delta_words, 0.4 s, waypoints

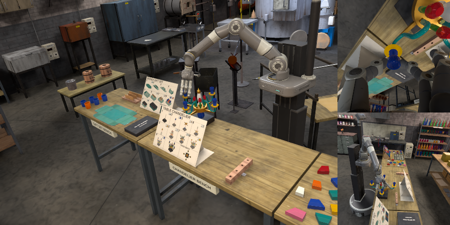R 13 846 2006, -25 97 -2, -6 -4 -100, 25, tips 0 -25 175, 30 95 176, 0 23 177, -30 102 174. Base. Camera 1958, -6 46 89, 99 14 0

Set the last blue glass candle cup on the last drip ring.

R right 1 down 3 away 1 close 15t500518493i500500500m500473489r500505497 B500500500
